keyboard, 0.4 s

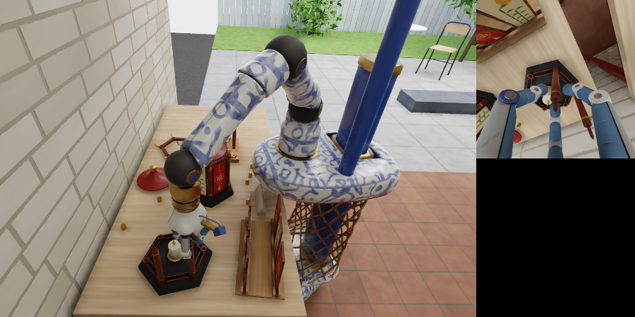R -98 591 419, -2 100 1, -87 -1 -50, 29, tips 0 -23 146, 19 11 146, -20 11 147. Base. Camera 765, 3 60 80, 100 -4 0

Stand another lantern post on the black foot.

> r7 z3
